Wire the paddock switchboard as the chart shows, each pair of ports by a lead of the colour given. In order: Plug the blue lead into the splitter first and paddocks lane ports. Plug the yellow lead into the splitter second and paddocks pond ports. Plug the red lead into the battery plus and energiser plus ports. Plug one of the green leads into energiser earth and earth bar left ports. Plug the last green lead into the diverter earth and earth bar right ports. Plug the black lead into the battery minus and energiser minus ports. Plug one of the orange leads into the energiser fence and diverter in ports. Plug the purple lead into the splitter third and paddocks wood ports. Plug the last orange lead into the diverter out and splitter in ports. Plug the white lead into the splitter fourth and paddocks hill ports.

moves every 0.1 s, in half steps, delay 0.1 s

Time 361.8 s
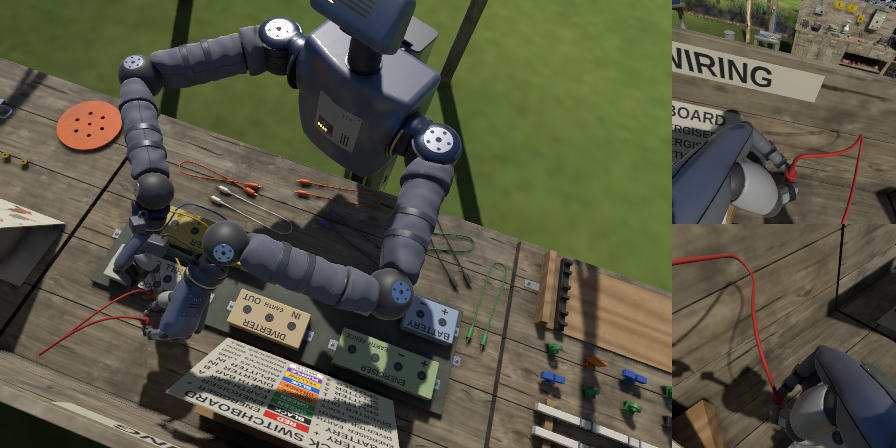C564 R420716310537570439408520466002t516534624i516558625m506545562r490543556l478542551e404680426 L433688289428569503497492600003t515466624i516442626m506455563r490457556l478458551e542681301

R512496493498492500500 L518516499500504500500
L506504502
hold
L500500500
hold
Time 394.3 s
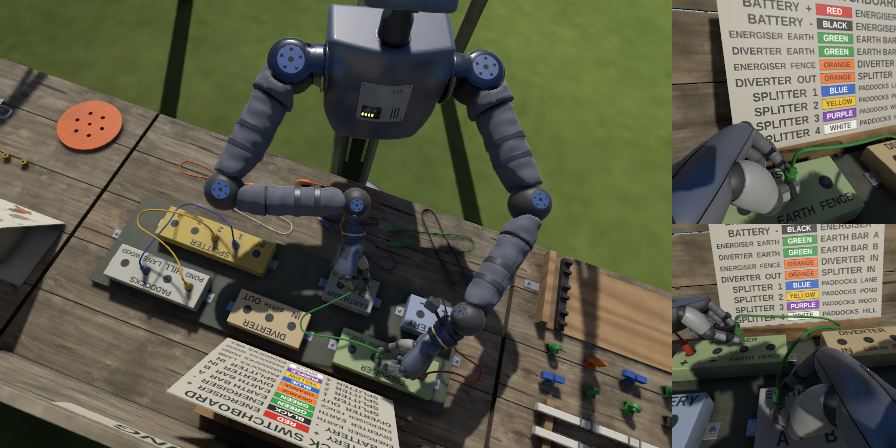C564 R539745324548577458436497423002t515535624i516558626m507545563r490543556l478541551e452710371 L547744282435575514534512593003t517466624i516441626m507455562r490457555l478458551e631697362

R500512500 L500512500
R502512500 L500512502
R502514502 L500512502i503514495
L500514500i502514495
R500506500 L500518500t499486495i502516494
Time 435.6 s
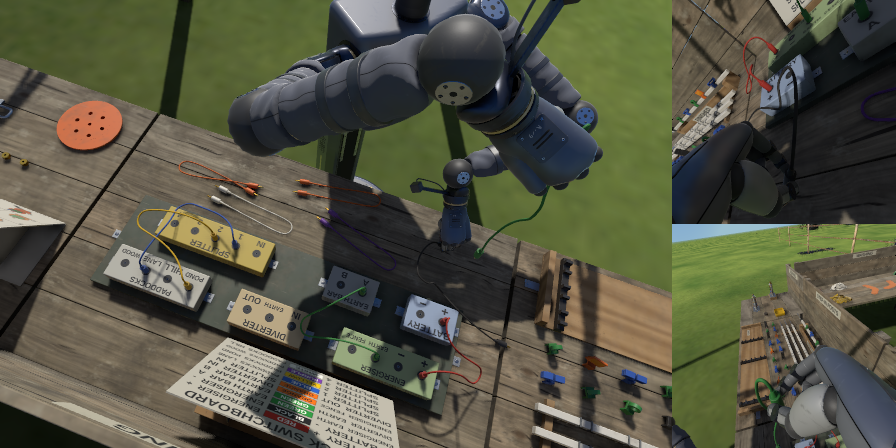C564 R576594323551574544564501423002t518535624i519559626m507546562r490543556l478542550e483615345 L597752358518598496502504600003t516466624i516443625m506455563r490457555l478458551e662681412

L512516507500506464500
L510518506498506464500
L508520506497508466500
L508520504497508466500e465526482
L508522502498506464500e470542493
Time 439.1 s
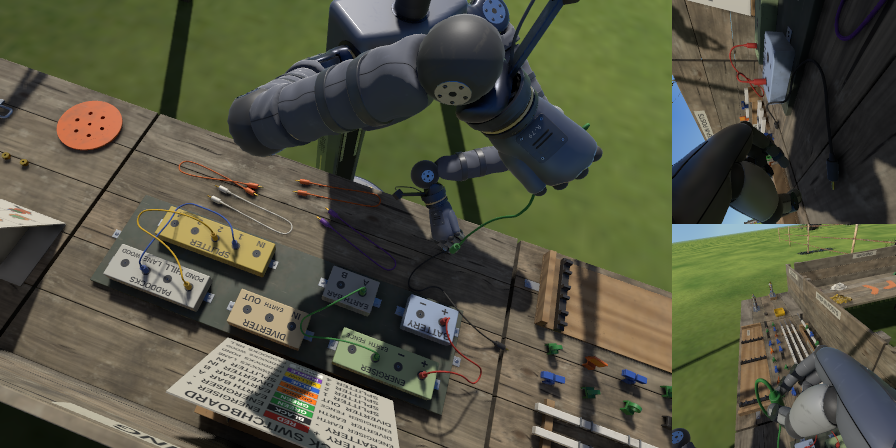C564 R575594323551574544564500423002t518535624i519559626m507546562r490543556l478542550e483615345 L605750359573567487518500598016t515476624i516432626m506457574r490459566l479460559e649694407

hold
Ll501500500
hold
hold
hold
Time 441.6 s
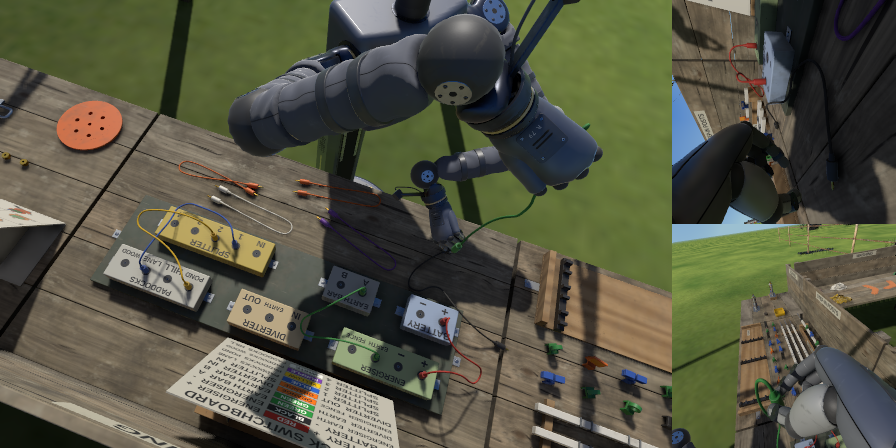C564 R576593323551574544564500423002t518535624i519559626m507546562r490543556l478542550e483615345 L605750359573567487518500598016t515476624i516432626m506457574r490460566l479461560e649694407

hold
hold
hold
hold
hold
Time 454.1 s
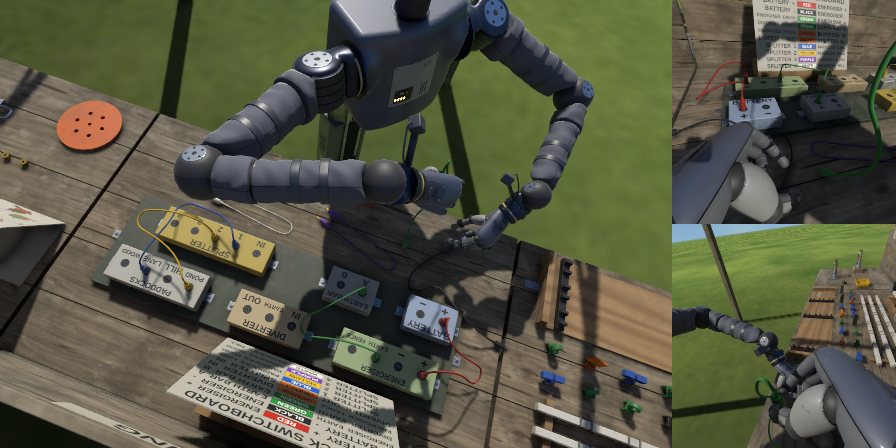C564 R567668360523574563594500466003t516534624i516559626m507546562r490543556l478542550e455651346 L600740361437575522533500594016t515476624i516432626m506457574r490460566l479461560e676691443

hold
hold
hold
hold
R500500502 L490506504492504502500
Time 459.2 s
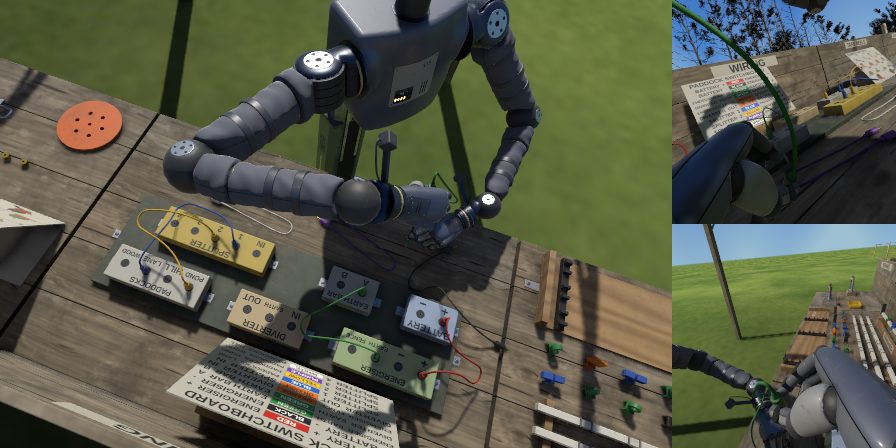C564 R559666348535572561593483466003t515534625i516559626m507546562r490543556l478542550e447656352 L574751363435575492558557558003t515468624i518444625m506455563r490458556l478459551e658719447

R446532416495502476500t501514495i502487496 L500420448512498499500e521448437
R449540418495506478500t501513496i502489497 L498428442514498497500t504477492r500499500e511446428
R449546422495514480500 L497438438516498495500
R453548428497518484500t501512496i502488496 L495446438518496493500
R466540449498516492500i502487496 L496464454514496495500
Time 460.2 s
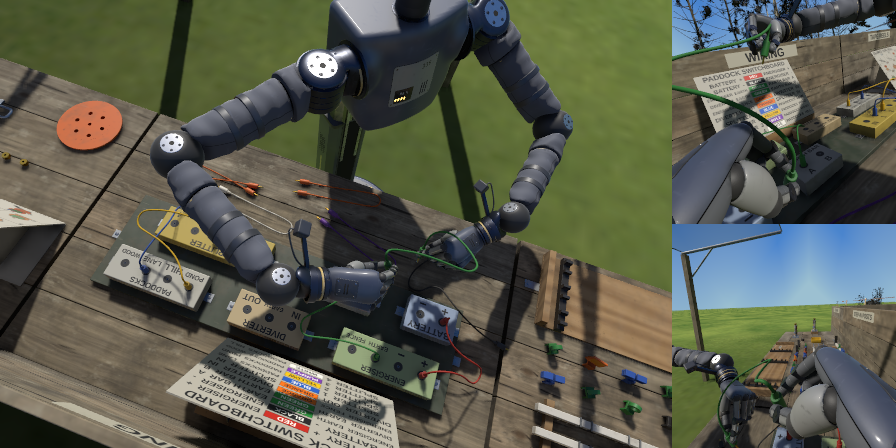C564 R540683315563562547577457454002t515535624i516560626m507545562r490543556l478542550e439661361 L574725341439579505559541570003t516467624i518444626m506455563r490457556l478459551e660698420

R483528475500512498500e496518508 L495488476510498496500
R487524477500512500500e496518508 L497490480508498496500e493488484
R494514490e498512504 Le497486488
hold
L502498500500500500500
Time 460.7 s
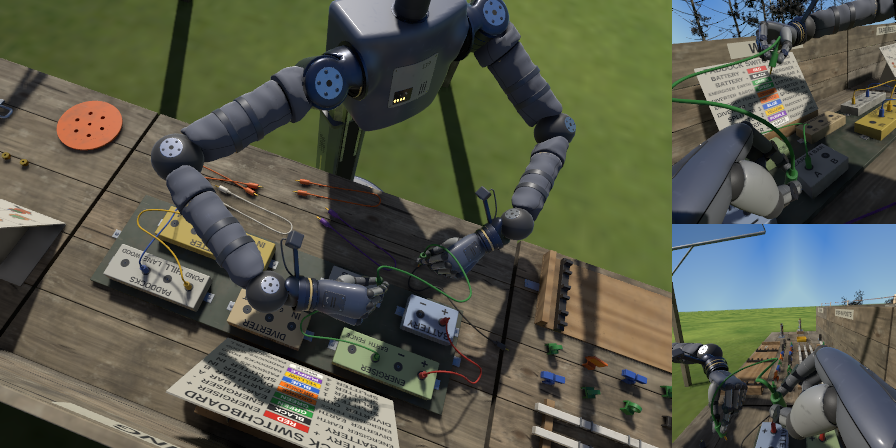C564 R536688309567561542573456447002t515535624i516560626m507546562r490543556l478542550e438666362 L573723336441580510559534573003t519467624i518444626m506455563r490457556l478459551e658694415

hold
L500500500t501478492
R498500500 B500500497
B500500485
B500500468
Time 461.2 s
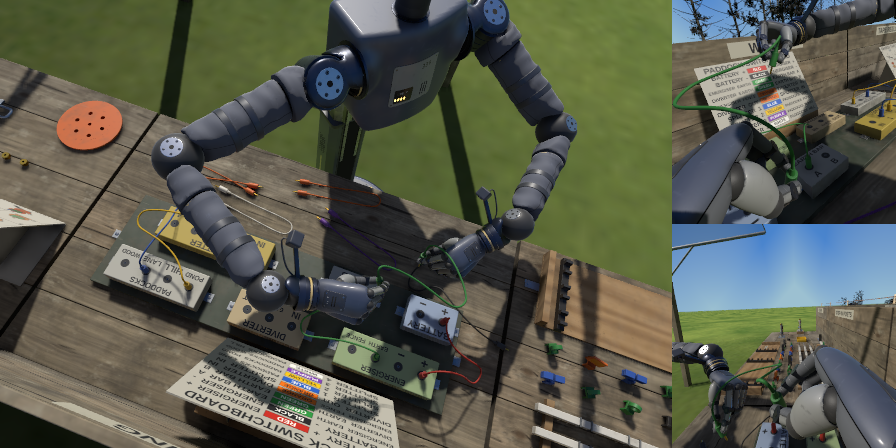C564 R536688309567561542573456447002t515535624i516560626m507546562r490543556l478542550e438666363 L573723336441580510559534573003t519467624i518444626m506455563r490457556l478459551e658693415

R496500500 B500500451
R492500500t502512496 L494500500 B500500440
R494500500500502498500 L494500500 B500500434
R498500502 B500500435
R502500502500500500500 L500498502 B500500441
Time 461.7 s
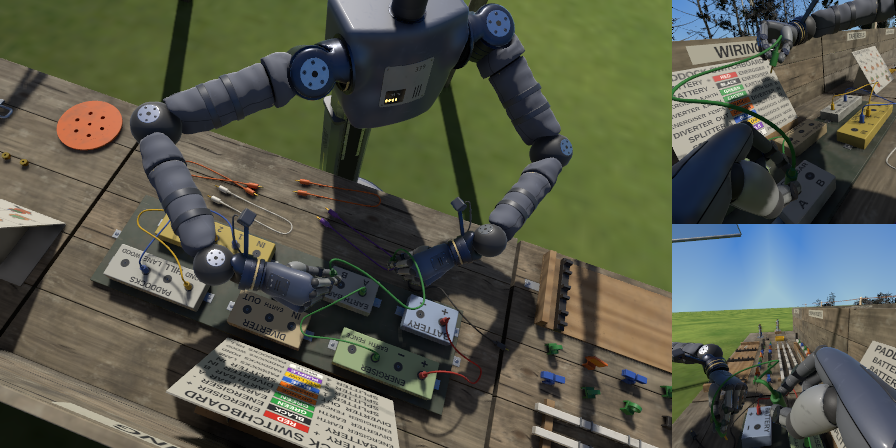C564 R510688313574561528561456435002t515535624i516560626m507546562r490543556l478542550e423665384 L550723333444580521571534561003t519467624i518444626m506455563r490457556l478459551e649693395

B500500453
B500500468
L504500500 B500500485
R506500498 L506500498
R508498500500498500500
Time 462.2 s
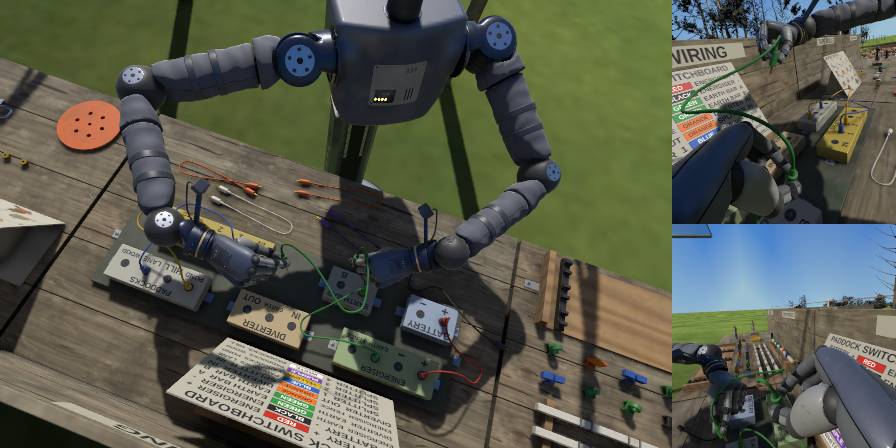C564 R488688321578560517550456426002t515535624i516560626m507545562r490543556l478542550e414665404 L531723334448580529580534549003t519467624i518444626m506455563r490457556l478459551e639693379

R504498500 L504500500t500478492
hold
hold
hold
hold
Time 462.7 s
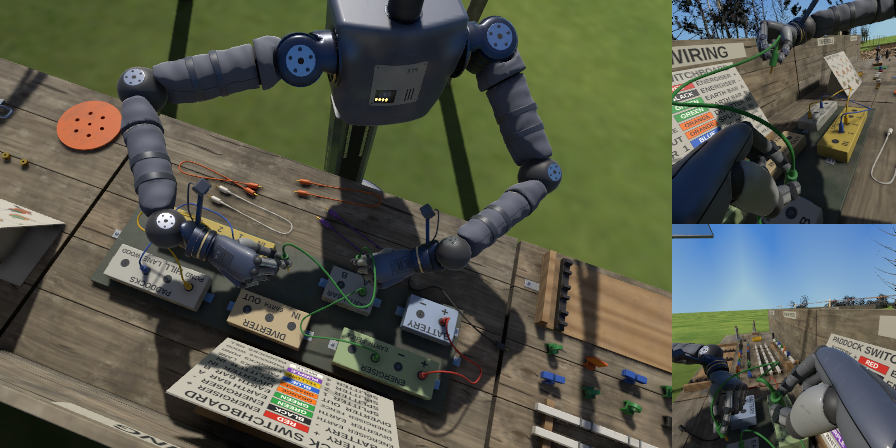C564 R489688320578560517551456426002t515535624i516560626m507546562r490543556l478542550e414666403 L532723333448580529580534550003t518467624i518444626m506455563r490457556l478459551e639693380

hold
hold
hold
hold
R488516490502508500500 L494496490504498496500
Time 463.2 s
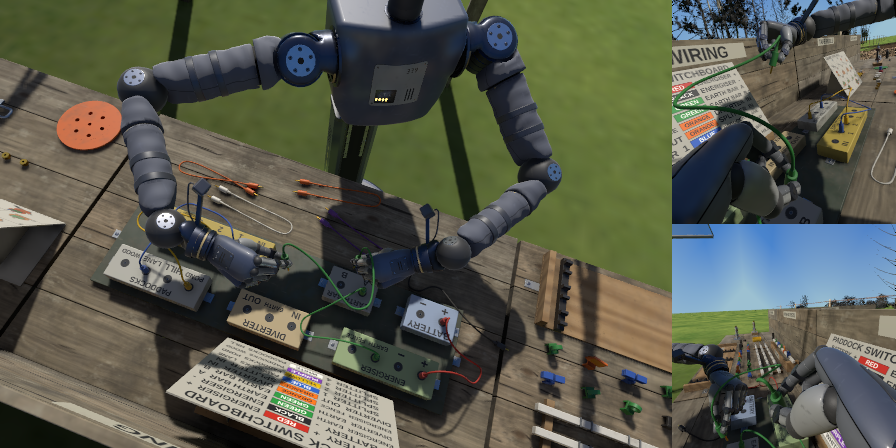C564 R489688320578560517551456426002t515535624i516560626m507545562r490543556l478542550e414666403 L532723333448580529580534550003t518467624i518444626m506455563r490457556l478459551e639693380

R477534481502516500500 L489494480510498492500
R469552473506524500500 L483496471514496489500
R465566469508532500500 L481500469519494487500
R467570471510534502500 L481506473519494487500
R475574477514534505500t502514496i502486495e500520510 L485512479517494487500
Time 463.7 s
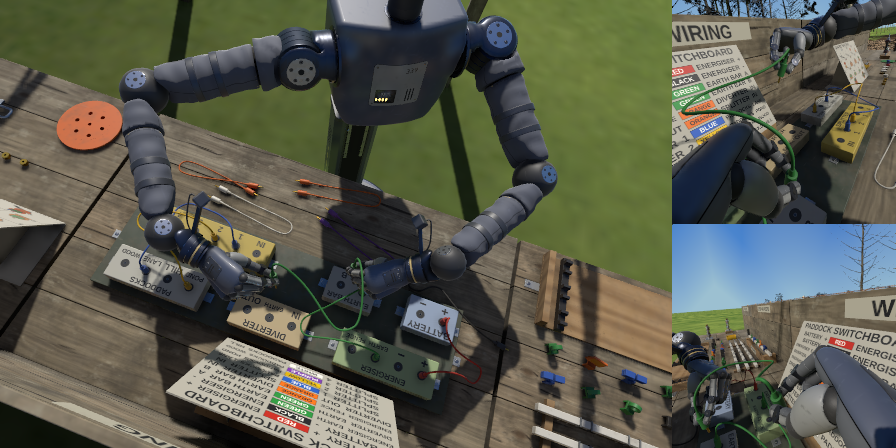C564 R482700313580560504535459416002t515535624i516560626m507546562r490543556l478542550e414668405 L529723327454580537580520556003t518467624i518444626m506455563r490457556l478459551e632689375

R483570479516532505500t502516495i502483494e499520512 L489520486514494489500t500478492i502523490
R487568483518532503500i502484494e502522506 L490524492514494489500
R491566486520530503500t502513496i502487496e502522508 L492530496514494491500
R492568490520530503500t502512496i502488496e504524502 L492534500512494491500
R496566492520530501500t502513496e504518498 L494540504512496493500
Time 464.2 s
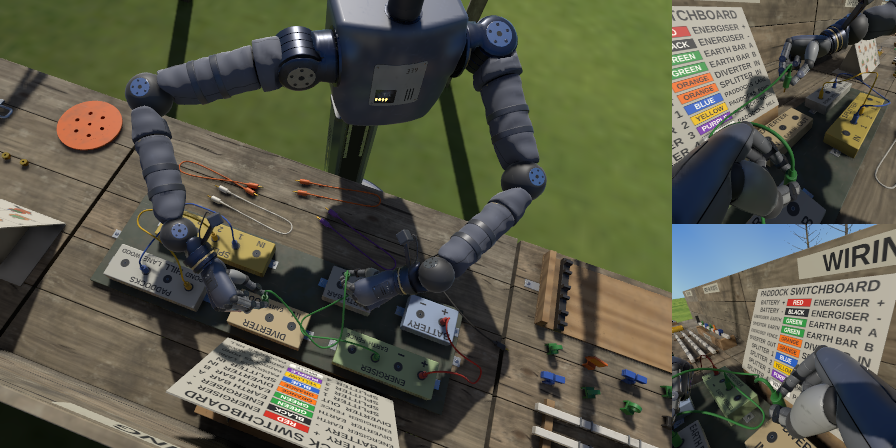C564 R478719308577563491509476403002t516535625i516559626m507545562r490543556l478542550e414674408 L526729325460579547578503562003t517467624i517444626m506455563r490457556l478459551e623686371

R500566496520530499500t502512496e504512494 L498544508510496494500
R504566496520526497500t501512496e505506488 L500550508506496496500
R506566498520524497500e505502482 L500552508502496500500
R504558500516516499500t501514495i502486495e507506478 L500538504
R504548502512508501500 L500520502498500502500
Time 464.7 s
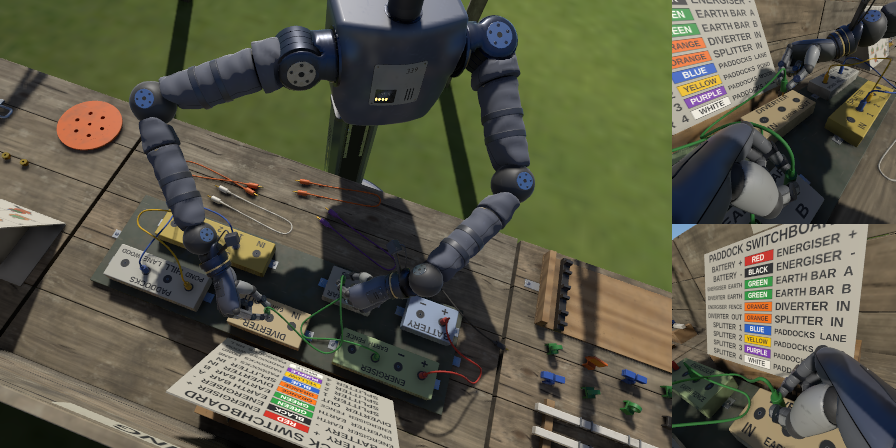C564 R478738307575564485485494401003t516535624i516559626m507546562r490543556l478542550e415678405 L525742327460577550576497565003t517467624i517444626m506455563r490457556l478459551e620691372

R502530502t501512496i502488496
R500512502502500500500
hold
hold
R500502500496500502500 L502504500500500502500
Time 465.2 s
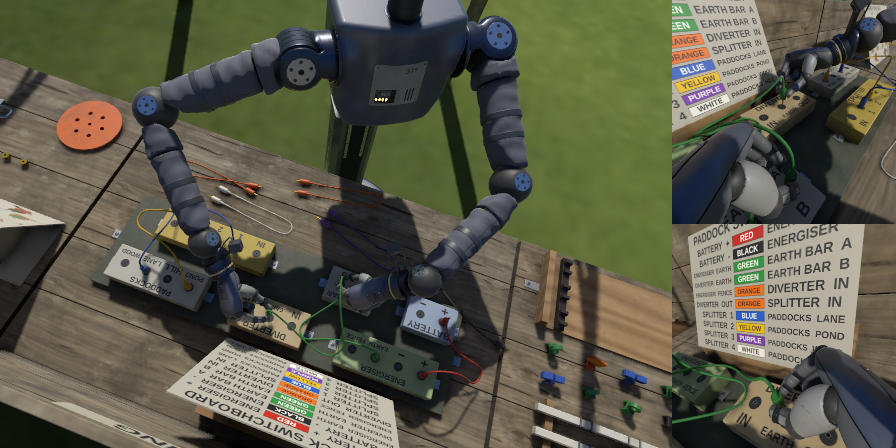C564 R478743307575564486483498401003t516535624i516559626m507546562r490543556l478542550e416680403 L525743327460577550576498564003t517467624i517444626m506455563r490457556l478459551e619693372

R500506498492500502500 L502508500500500504500
R500508500 L502510502500500504500
R498510500 L502510500
R500510500 L502510500
R500512500 L500512502
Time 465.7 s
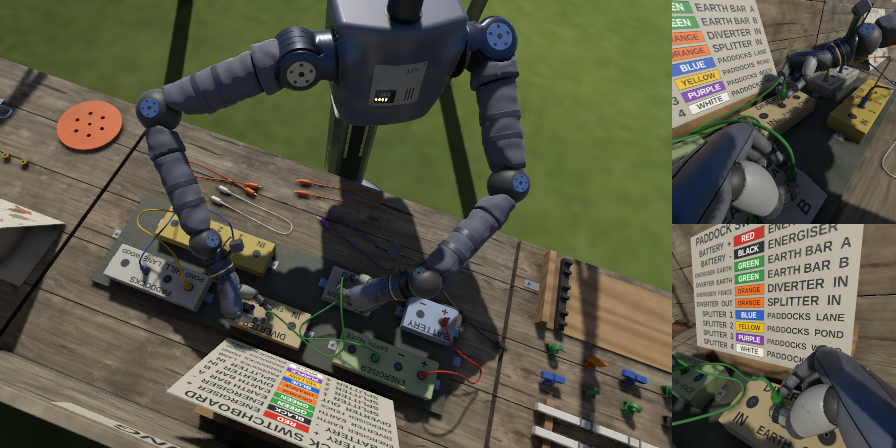C564 R478745306575564484483494402003t516535624i516559626m507546562r490543556l478542550e417683405 L525745327458576550576500564003t517467624i517444626m506455563r490457556l478459551e619695373

R500512500 L500512502
R502510502 L502512502
R502512502 L502512500
R500514502t499514495i502486495 L502514500
R500514502t500516494i503483494 L502512500
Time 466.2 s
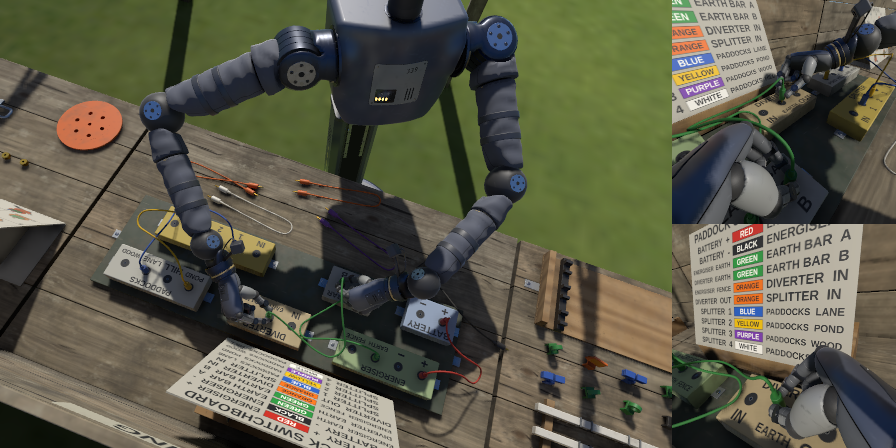C564 R478747306575564483483494402002t517535624i516559626m507546562r490543556l478542550e418686405 L525748327458576549576500564003t517467624i517444626m506455563r490457556l478459551e618696374

Rt499518494i503481493
Rt501520493i504479492
Rt500522491i504477490
Rt501527488i505472487m500500501l500500501 L502508502t501473489i504528486
R500510502504500500500t503536481i505463479 L502514502502500498500t503464483i506536479
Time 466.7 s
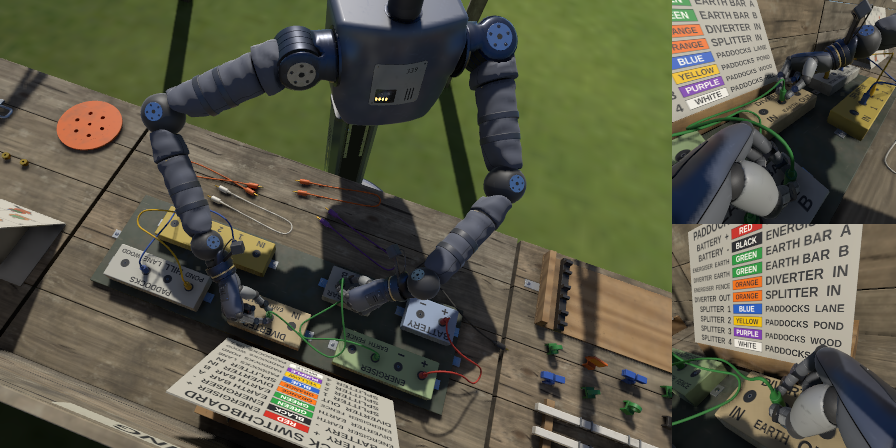C564 R478748307575564483483494402002t516536624i519559626m507546562r490543556l478542550e418687405 L525748327458576549576500565003t517467624i517444626m506455563r490457556l478459551e618697374

R500514502506500498500t503537480i505462478 L504520502504500494500t503463482i507538477
R502520502508500498500i507462478 L504524502504500492500
R502526504508500500500 L504528502504500492500
R502530504508498500500 L504528502504500494500
R502532504508498500500 L506532502504502494500
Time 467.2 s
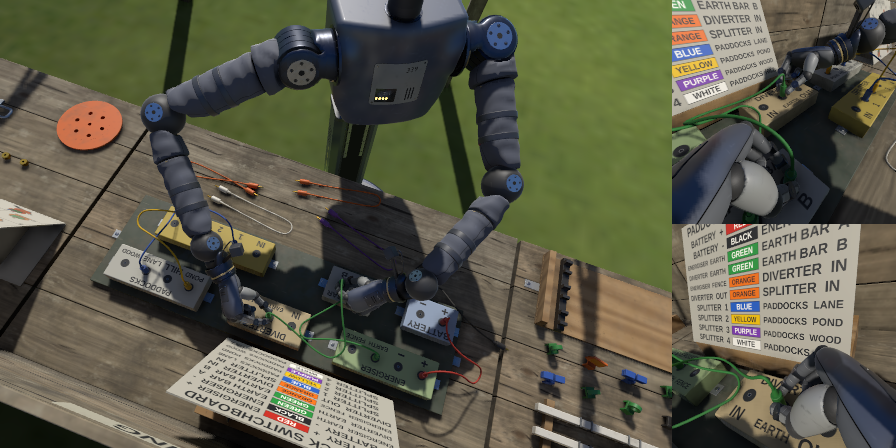C564 R478749307576564485482498402000t516537623i516560626m507546563r490543556l478542551e418687404 L525750327460576551576496565002t516466624i517443626m507455563r490457556l478459551e616697374

L506532502504502494500
L506530502
R502514502498500504500 L504520502498500502500
R500506502492500504500 L504510502492500506500e522508507
R500504502494498504500 L504508502494500504500t503463481
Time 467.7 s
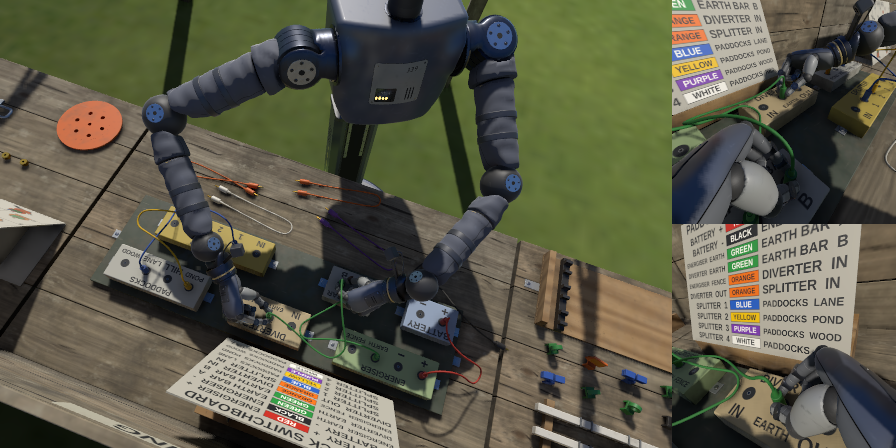C564 R478750307575564484483496402000t516537623i516560626m507546563r490543556l478542551e418688404 L525750327459576551576498565002t517466624i517443626m507455563r490457556l478459551e616697374

R500506502498498502500
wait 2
R500506500t503527487i506469485 Lt504464482
Rt501510497i502489497 Lt502473488i505528485m500500502r500501502l500501501
Rt500499500i500501500 Lt500493497i501506496m500501507r501504504l501502503
Rt500498500i500502500 Lt499507500i499490499r500502508l501502507
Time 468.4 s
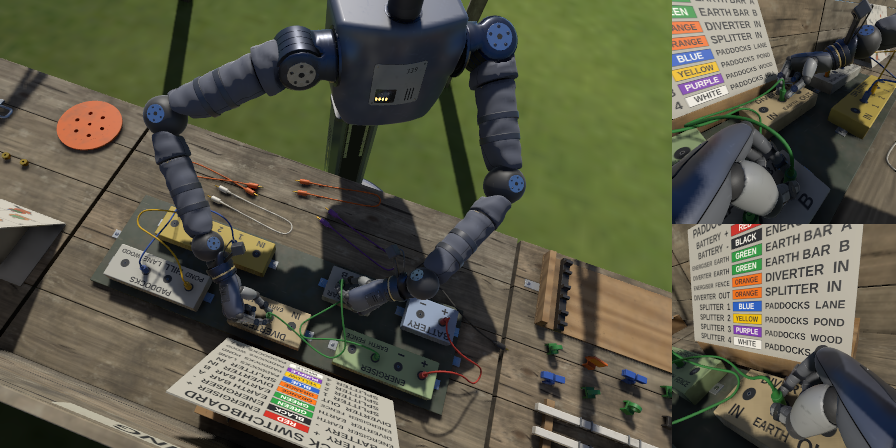C564 R478750307575564483483494402001t516537624i516560626m507546563r490543556l478542551e418689406 L525750327458576549576500565002t517466624i516443626m507455563r490457556l478459551e618697374

Rt499497500i499503500 Lt498509501i498488500r500501508
Rt500496500i500503500 Lt498510501i498488500m500500504r500500506
Rt499491500i499508499m500498503r500498504l501498503 Lt499505501i499494501m499500504r500500504l500500502
Ri500506499m500499504r500499503l500499503 Li500499500m499500505r500500504
Ri499503499m499499507r500498507l501498505 Li500502500m499500506
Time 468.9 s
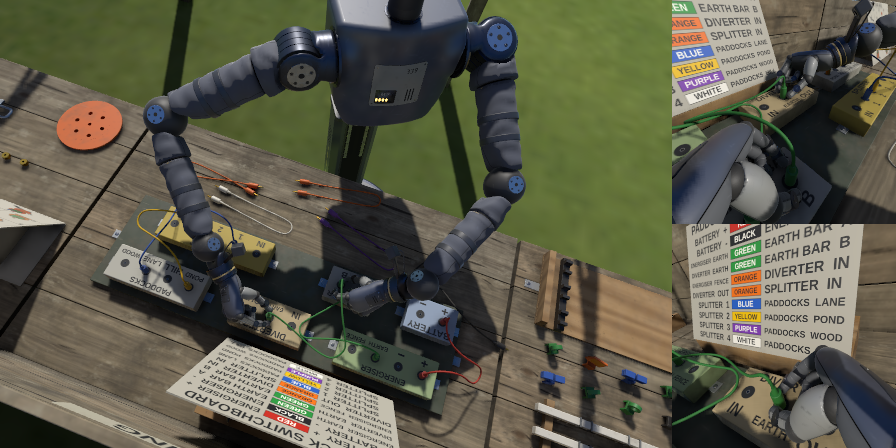C564 R478751307575564484483495402009t516531624i516566626m507545564r490542557l478541552e419689406 L526751327459577549576500565018t515476624i515430625m507456571r490460566l479461559e618697374

Rm499500506r500500504l500499503 Lt500499500r500499502
R500496500t500499501i500499500m499500506r500500504 L500498500m500501506
R496474500m500499504r500500502l500500502 L504476498
R494448500m500500502r500500502 L510450496r500500498
R490422500m500500502r500500502 L522424497494494496500m500501502
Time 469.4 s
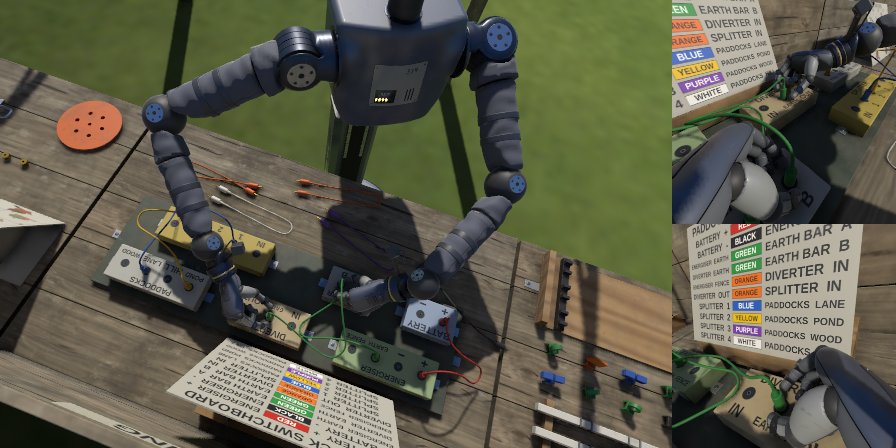C564 R478748307575564484483494402016t515525624i515569626m506543573r490541564l478539557e418687406 L526749327459576549576500565016t515475625i515431625m506457578r490459569l479461559e619696374

R486406497l501500502 L534408501488486490500m500501499e573420489
R482408493r500499501 L544408510485480483500m500501498r500500499
R480420493 L547420516483478479500m500500497
R478436491 L547436518485476479500
R476448489 L547448520485476479500
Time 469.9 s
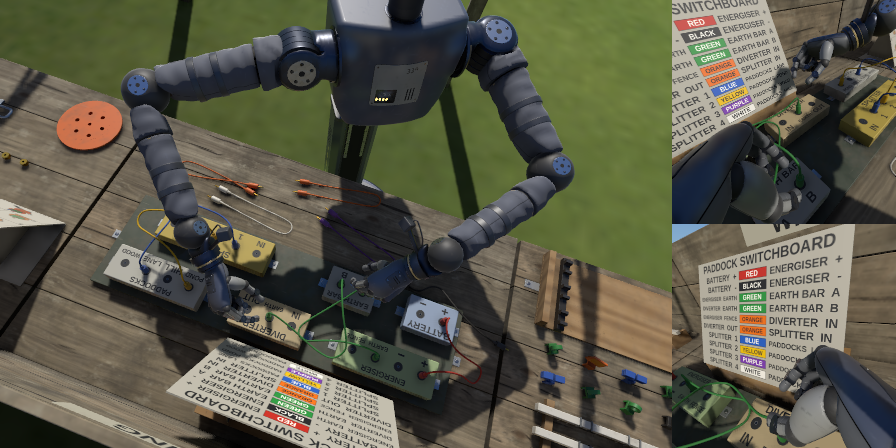C564 R474726306575564484483494402016t515525625i515569626m506543574r490540566l479539559e413668406 L536727328462586535567499574015t515475625i515432625m506458577r490459567l479461559e636675372

R474456489 L549460522487476477500m500500499
R474462489 L549466524487476475500
R472470491 L549474524489476476500m500499499
R472474491 L549478524489476476500m500499499
R470478491 L549484524489476474500
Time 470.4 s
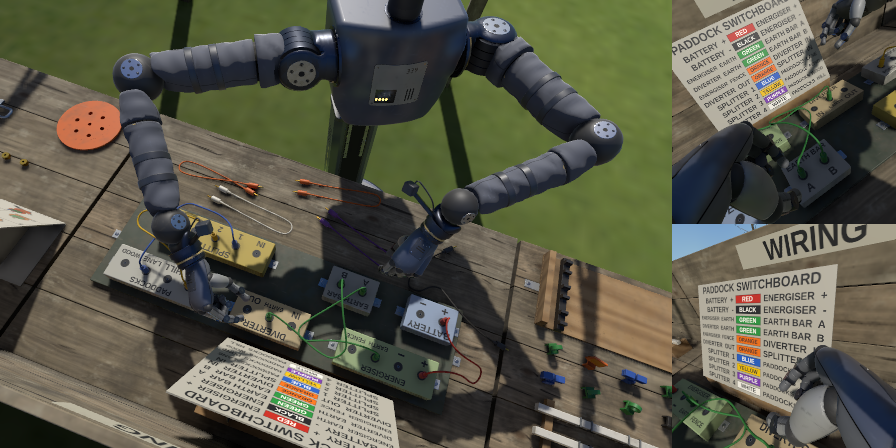C564 R467715303575564484483495402016t515525625i515569626m506543574r490540566l479539560e413661407 L550717333476596515548498588016t515475625i515432625m506457576r490459567l479461559e647654376

R468482491 L549488524491476474500m500500499
R468488491 L549494526493478474500e502462508
R468492491 L549498526493478474500
R466494493 L547502526493476472500
R466496493 L547506526495476472500
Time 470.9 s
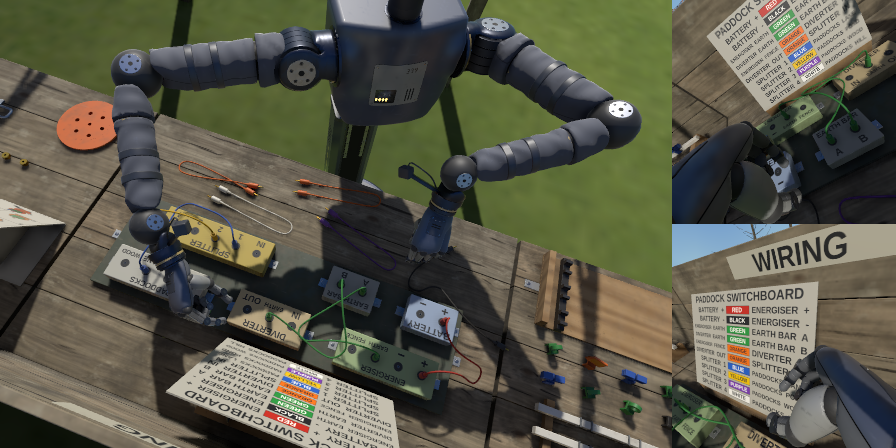C564 R458710300575564484483494402016t515525625i515569626m506543574r490540566l479539560e413659407 L564714339498600503527497596016t515475625i515432625m506457575r490459567l479461559e649644379

R464500492 L547510526497478472500
R464502492 L547514526497478472500
R462504494 L547518524497476470500e473482487
R462508496 L547522524499476470500e467486485
R460512496 L547526524501476472500
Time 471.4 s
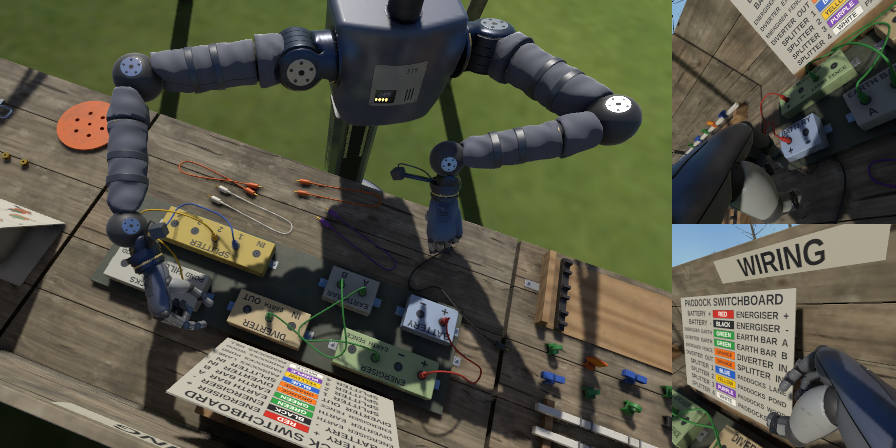C564 R448710299575564484483494402016t515525625i515569626m506543574r490540566l479539560e413661407 L578717346523597501504498600016t515475625i515432625m506457575r490459567l479461559e644639377

R460516494 L545530524501476472500
R460518494 L545536524503476472500
R458520496 L545542522503476472500
R458524498 L545548522505476472500
R458530498 L543556522505478472500e463538478
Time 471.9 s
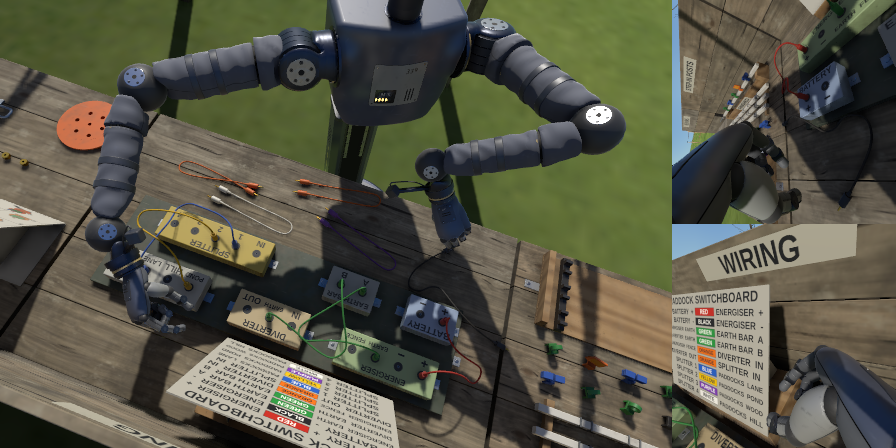C564 R437714297575564484484494402016t515525625i515569626m506543574r490540566l479539560e413667405 L591725353546588510481498598016t515475625i515432625m506457575r490459567l479461559e636642373

R458536498 L541568522507478472500e461552478
R458542498e513550487 L539580520507478474500e463564476
R466542499e516554489 L531586513505482480500
R476544501e517552487 L522584509505488486500
R486538501 L512570507502494494500
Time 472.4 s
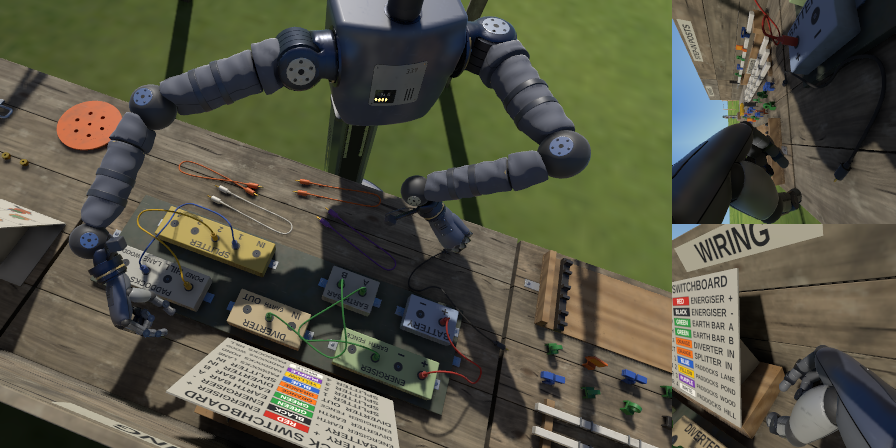C564 R426724297575564484483494402016t515525625i515569626m506543574r490540566l479539560e416679402 L603744358561575526461500592016t515475625i515432625m506457575r490459567l479461559e626657367

R494528502 L506550504
L504526502
R502502500
hold
R500500500 L500500502
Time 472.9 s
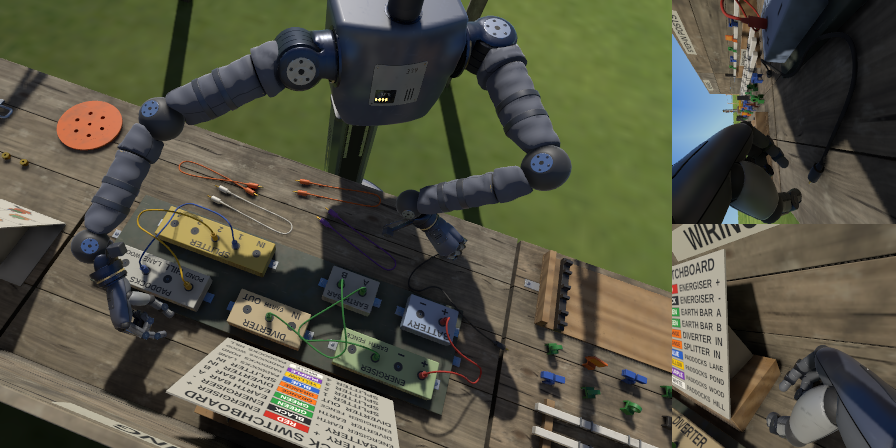C564 R424731297575564484483494402016t515525625i515569626m506543574r490540566l479539560e419685401 L604755359563573528459500591016t515475625i515432625m506457575r490459567l479461559e624666367

L500504500
L498520500e506526504
L498536500e508542506
L500540500498500502500e502542506
L500536500e498530504
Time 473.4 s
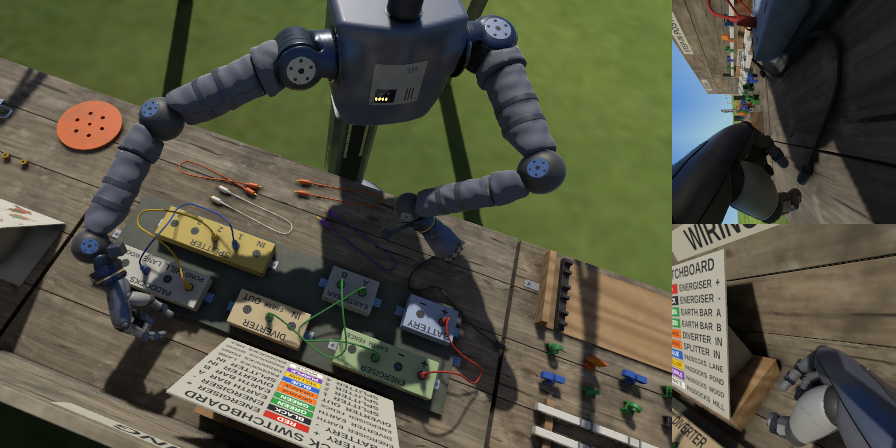C564 R424731297575564484483494402016t515525625i515569626m506543574r490540566l479539560e419685401 L604761359563573528459500591016t515475625i515432625m506457575r490459567l479461559e625671368

L500524500e500522504
L500516500e506522506
L500508502
hold
R502500500
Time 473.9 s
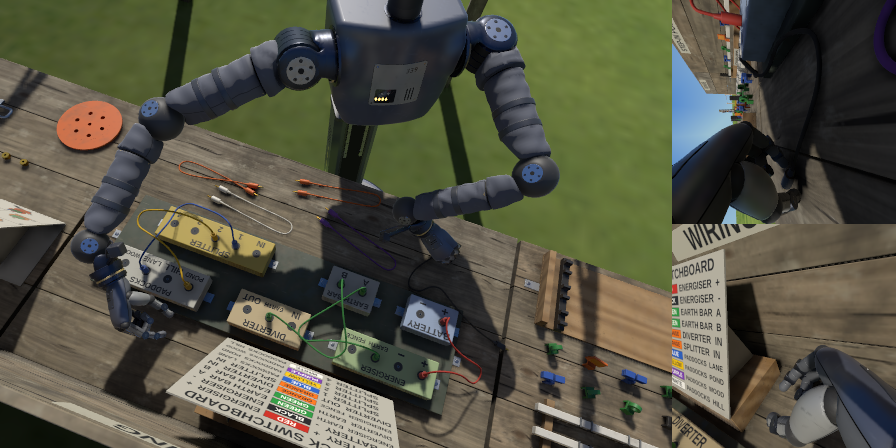C564 R424731297575564484483494402016t515525625i515569626m506543574r490540566l479539560e419685401 L604765359562573528459500591016t514475624i515431625m506457575r490459567l479461559e625677369

hold
Lt502496500i501504500
Lt501495500
Lt501494500i500505500
Lt501495500i500506500
Lt501495500i501506500
L502504502t501495500i501508500
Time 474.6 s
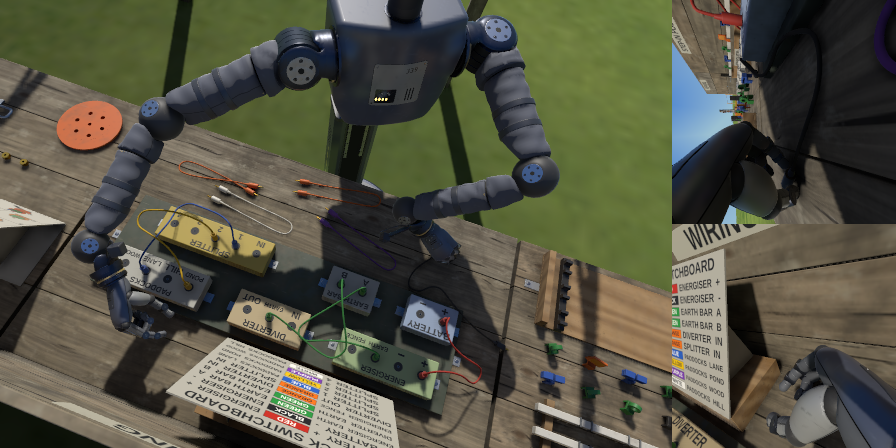C564 R424731297575564484483494402016t515525625i515569626m506543574r490540566l479539560e419685401 L604765359562573527459501591010t514470625i515433626m506457574r490459567l479461559e625677369

L502504502t501495500i501509499
Lt501495500i501510499
Lt501495500i502511499
Lt501498499i501506498
Lt501490496i502514495m500500498r500500498l500500499
